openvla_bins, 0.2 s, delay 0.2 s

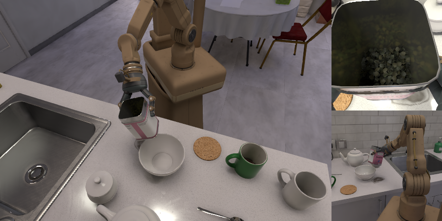R -82 14 602, 14 98 -12, -94 17 30, 67, tips 0 -44 122, 10 38 123, -10 38 123. Camera 627, -2 -69 -73

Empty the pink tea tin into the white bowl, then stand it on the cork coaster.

164 138 124 132 148 117 127 128 128 128 128 128 128 128 128 128
